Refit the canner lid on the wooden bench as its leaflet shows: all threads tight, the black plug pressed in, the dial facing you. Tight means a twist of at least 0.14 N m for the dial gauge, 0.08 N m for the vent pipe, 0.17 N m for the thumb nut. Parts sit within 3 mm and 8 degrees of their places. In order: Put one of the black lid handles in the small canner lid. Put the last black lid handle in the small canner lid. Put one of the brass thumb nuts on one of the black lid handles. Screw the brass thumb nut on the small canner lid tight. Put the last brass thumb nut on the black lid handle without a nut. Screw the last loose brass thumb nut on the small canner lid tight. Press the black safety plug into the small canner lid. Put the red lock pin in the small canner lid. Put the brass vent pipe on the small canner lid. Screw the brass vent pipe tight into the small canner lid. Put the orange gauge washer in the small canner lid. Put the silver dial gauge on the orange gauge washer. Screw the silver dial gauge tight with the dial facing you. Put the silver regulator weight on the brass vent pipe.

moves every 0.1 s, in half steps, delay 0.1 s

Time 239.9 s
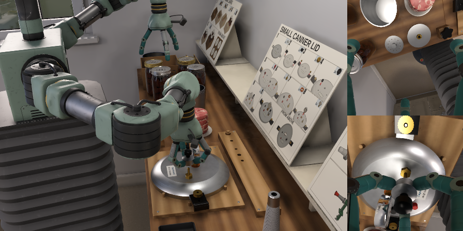C525 R503647479503600503404503527029t500476632i519510632m481510632e476584411 L484594595500600500528500404142t500582647i571459647m429459647e435548644

R496512500
R496512500
R498510500
R498510500
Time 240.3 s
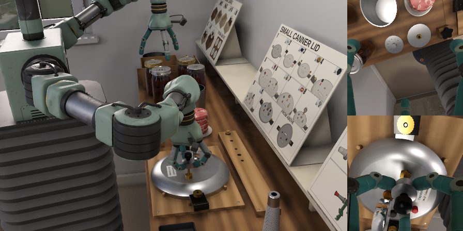C525 R503650479503600503404503527029t500476632i519510632m481510632e476585411 L484594595500600500528500404142t500582647i571459647m429459647e435548644

R498510502
R496510502
R496510502
R496510500
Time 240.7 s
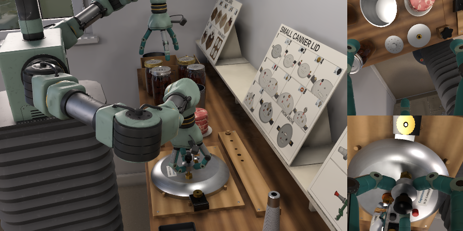C525 R503652479503600503404503527029t500476632i519510632m481510632e476586411 L484594595500600500528500404142t500582647i571459647m429459647e435548644

R498510500t500505497m504496497
R498512500
R498512500
R498510500
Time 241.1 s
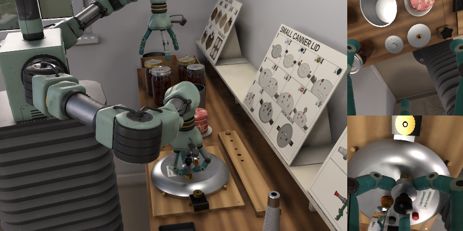C525 R503654479503600503404503527029t500476632i519510632m481510632e476587411 L484594595500600500528500404142t500582647i571459647m429459647e435548644

R498506502
hold
hold
hold
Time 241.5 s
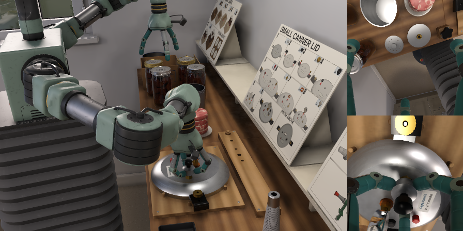C525 R503656479504600503404503527029t500476632i519510632m481510632e476588412 L484594595500600500528500404142t500582647i571459647m429459647e435548644

Rt500504498i496496497m503497498
R498496500t500501499i499499499m501499499
R498494500t500499500i501500500m499500500
Rt500498500i502501500m498501500
R498492500t500497500i503502500m497502500
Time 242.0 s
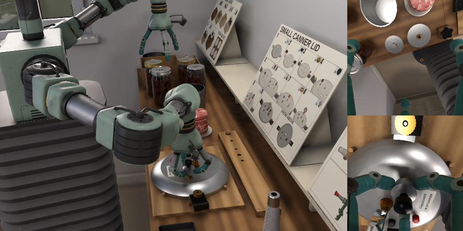C525 R503655479503600503404503527032t500475632i520511632m480510632e476588412 L484594595500600500528500404142t500582647i571459647m429459647e435548644

R496492500t500496500i504502500m497502500
R496484500t500494501i507504500m494504500
R496476498t500496500i505504500m495504500
R498456498t500498500e502478500
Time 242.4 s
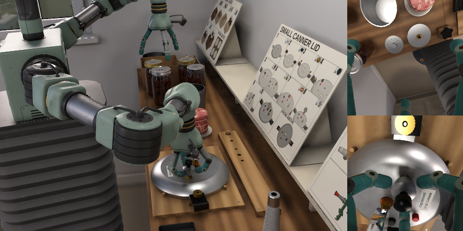C525 R503654479503600503404503527043t500469633i526514632m475513632e476588412 L484594595500600500528500404142t500582647i571459647m429459647e435548644

R498438498e502468500
R494416497500508500500e502458500
R487400495498518502500
R475390489496538504500
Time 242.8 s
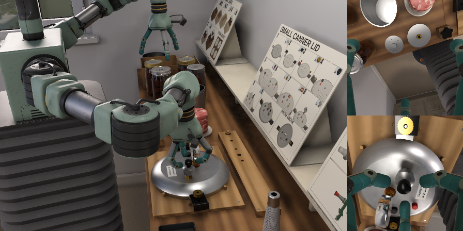C525 R502644478504600503404503528048t500468632i527516632m473516632e475583411 L484594595500600500528500404142t500582647i571459647m429459647e435548644

R460386484497554506500
R438394483497564506500
R420408483499568506500
R412426486498564504500
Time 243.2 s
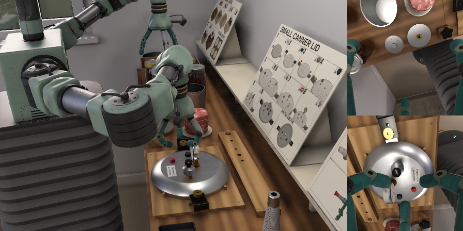C525 R496627476502600501416501554048t500468632i528516632m473516632e473576409 L484594595500600500528500404142t500582647i571459647m429459647e435548644

R416442489498556502500
R433458493498542502500
R453472495500530500500
R472484499
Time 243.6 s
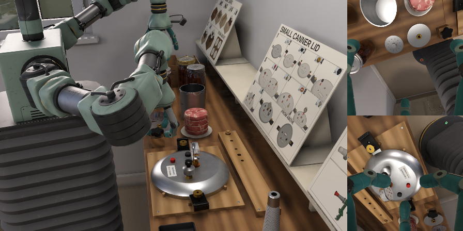C525 R483618473501600500436500577048t500468632i528516632m473516632e470573406 L484594595500600500528500404142t500582647i571459647m429459647e435548644

R486492500
hold
hold
hold
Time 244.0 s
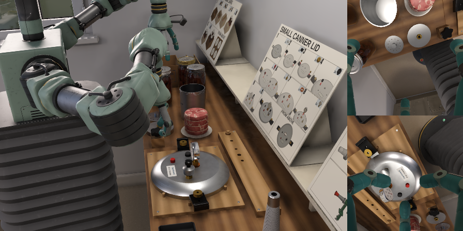C525 R481617473501600500440500580048t500468632i528516632m473516632e469572406 L484594595500600500528500404142t500582647i571459647m429459647e435548644

hold
hold
hold
hold
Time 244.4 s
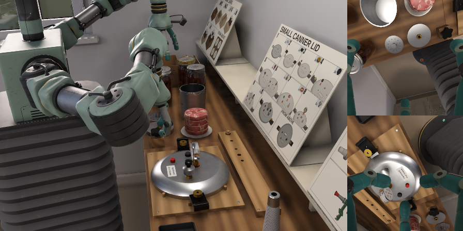C525 R481617473501600500440500580048t500468632i528516632m473516632e469572406 L484594595500600500528500404142t500582647i571459647m429459647e435548644

hold
hold
hold
hold
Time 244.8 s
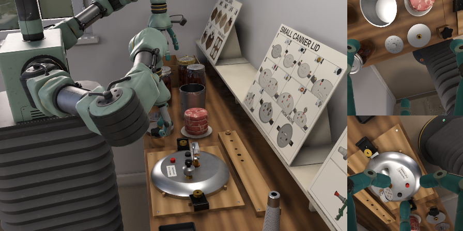C525 R481617473500600500440500580048t500468632i528516632m473516632e469572406 L484594595500600500528500404142t500582647i571459647m429459647e435548644

done
